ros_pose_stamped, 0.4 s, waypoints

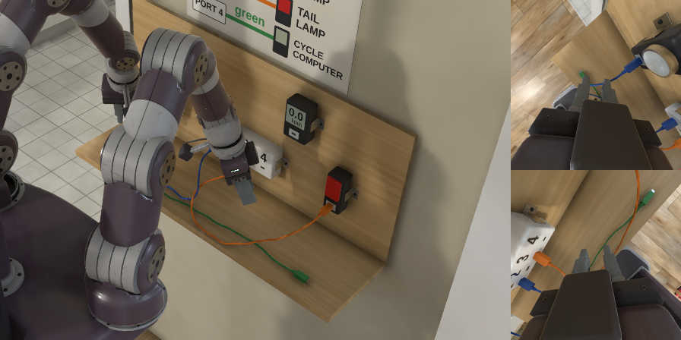R 455 -111 116, 25 -20 -95, -67 -74 -2, 29. L 458 242 121, 23 21 -95, 67 -74 0, 25. Base. Camera -521 -880 1225, 60 47 -65, 65 -76 6
right_pose: {position: {x: 0.4546, y: -0.1114, z: 0.1162}, orientation: {x: 0.921, y: -0.355, z: 0.154, w: 0.050}}
right_gripper: {position: 0.0290}
left_pose: {position: {x: 0.4582, y: 0.2423, z: 0.1208}, orientation: {x: -0.923, y: -0.353, z: -0.145, w: 0.057}}
left_gripper: {position: 0.0249}
base: {forward: 0.0000, left: 0.0000, turn_left: 0.000}

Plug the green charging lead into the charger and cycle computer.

right_pose: {position: {x: 0.4368, y: -0.1763, z: 0.1060}, orientation: {x: 0.859, y: -0.487, z: 0.141, w: 0.077}}
left_pose: {position: {x: 0.4409, y: 0.2472, z: 0.1067}, orientation: {x: -0.858, y: -0.489, z: -0.138, w: 0.079}}
base: {forward: -0.0001, left: 0.0000, turn_left: 0.000}
